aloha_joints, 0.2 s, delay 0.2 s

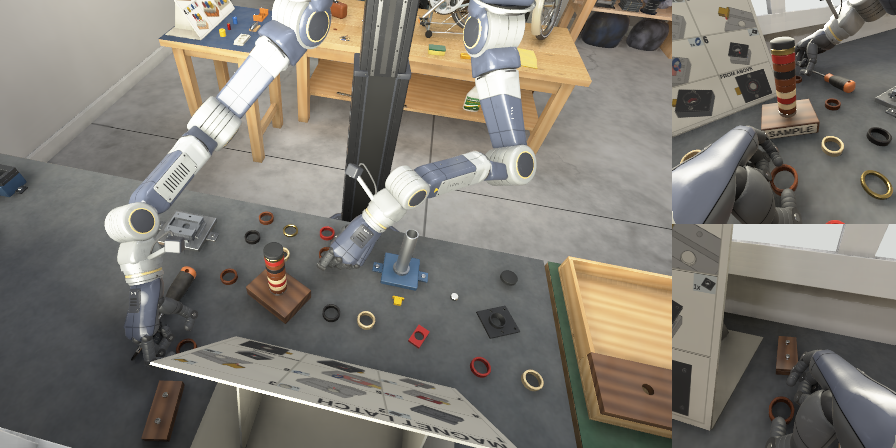R joints 43 58 -48 38 73 -50 -4, 685 -376 29, 13 50 -86, 97 -25 0, 26, tips 17 19 106, 17 75 107, 6 43 74, -10 40 66, -22 39 60. L joints 17 42 -75 85 41 -49 44, 464 -129 26, -21 -47 -86, -91 41 0, 18, tips 17 -23 107, 17 -69 108, 7 -44 65, -10 -41 59, -21 -40 53. Torso joints 605. Base. Camera 953 -118 703, -65 1 -76, -4 100 5
[0.301, 0.733, -1.311, 1.488, 0.711, -0.864, 0.776, 0.19, 0.017, -0.023, 0.107, 0.017, -0.069, 0.108, 0.007, -0.044, 0.065, -0.010, -0.041, 0.059, -0.021, -0.040, 0.053, 0.756, 1.017, -0.842, 0.662, 1.270, -0.880, -0.072, 0.27, 0.017, 0.019, 0.106, 0.017, 0.075, 0.107, 0.006, 0.043, 0.074, -0.010, 0.040, 0.066, -0.022, 0.039, 0.060, 0.605, 0.000, 0.000, 0.000]

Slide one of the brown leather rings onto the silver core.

[0.368, 0.839, -1.256, 1.680, 0.747, -1.059, 0.901, 0.15, 0.016, -0.024, 0.106, 0.017, -0.064, 0.107, 0.007, -0.044, 0.068, -0.010, -0.041, 0.060, -0.021, -0.040, 0.054, 0.757, 1.018, -0.843, 0.666, 1.268, -0.881, -0.068, 0.27, 0.017, 0.018, 0.106, 0.017, 0.074, 0.107, 0.006, 0.043, 0.075, -0.010, 0.040, 0.066, -0.021, 0.039, 0.060, 0.604, 0.000, 0.000, 0.000]
